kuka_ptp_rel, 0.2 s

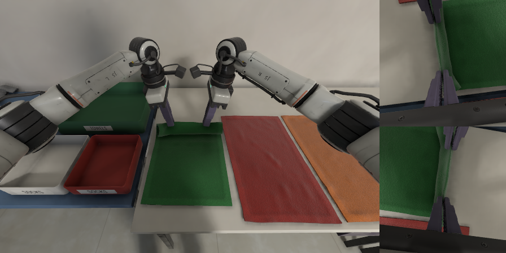R joints 77 16 -67 66 -103 95 137, 567 -63 883, 1 17 -99, 100 0 1, 5. L joints 77 17 -67 68 -103 95 137, 566 74 883, 1 -17 -99, -100 0 -1, 5. Torso joints 314. Base. Head 0 46. Camera 151 0 1285, 70 0 -72, 0 -100 0

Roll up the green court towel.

R: PTP_REL {A1 -1.11, A2 3.84, A3 -0.12, A4 9.98, A5 -2.20, A6 -1.51, A7 5.03}
R: GRIP(6.0)
L: PTP_REL {A1 -1.03, A2 3.45, A3 -0.10, A4 9.34, A5 -2.13, A6 -1.43, A7 4.98}
L: GRIP(6.1)
